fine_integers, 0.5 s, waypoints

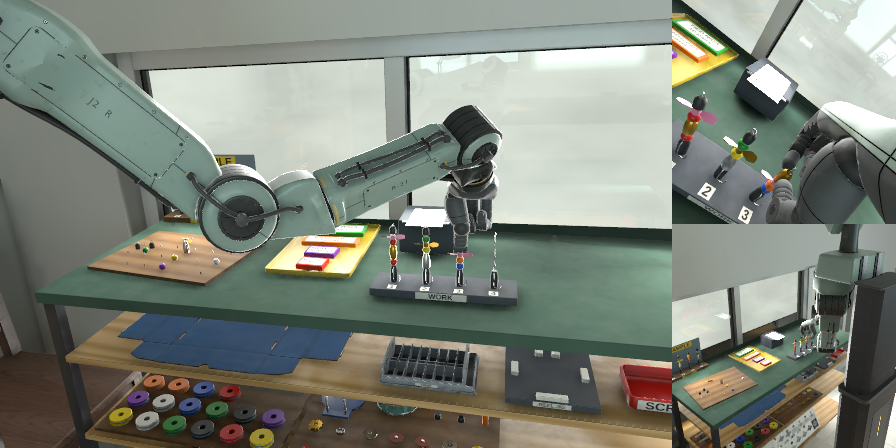R 577 -456 91, 5 0 -100, 100 6 5, 5, tips 22 39 128, 24 73 130, 8 53 84, -13 49 75. Base. Camera -364 -591 466, 88 35 -32, 35 -94 -6
57678,-45556,9085,21234,22660,622,525,2208,3867,12843,2384,7346,13019,829,5258,8448,-1340,4923,7520,0,0,0

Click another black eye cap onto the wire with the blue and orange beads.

57681,-45411,11002,21234,22659,622,545,2219,3844,12846,2383,7446,13019,828,5225,8898,-1340,4843,7896,1,0,-2
